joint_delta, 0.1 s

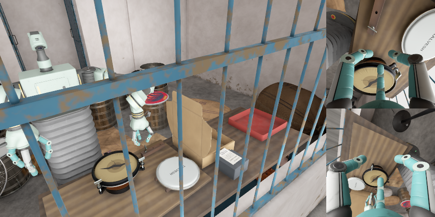R joints 109 20 -98 60 -116 121 5, 611 -162 366, 0 -1 -100, -99 11 0, 74, tips 0 -45 146, 39 22 147, -39 22 147. L joints 81 51 -82 100 -133 113 65, 500 298 180, -1 2 -100, 59 81 1, 41, tips 0 29 146, 25 -14 146, -24 -14 146. Torso joints 385. Base. Camera 1303 -79 822, -74 49 -46, 57 82 -6

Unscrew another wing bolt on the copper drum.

R500500500500500500500501t500500500i500501500m500501500 L524471480457520488375500t500500500i500500500m500499500 B500500500
